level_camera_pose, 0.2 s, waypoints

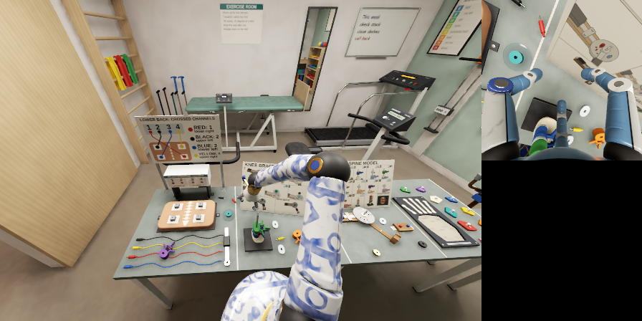R 51 721 573, -6 94 33, 100 7 -1, 70, tips 0 -43 147, 37 22 147, -37 21 147. Base. Camera 852, 0 61 79, 100 0 0
R513680393494594533600507499070t500500500i500500500m500500500 B500500500

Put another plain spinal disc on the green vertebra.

R535690383497599513600503495069i501501499
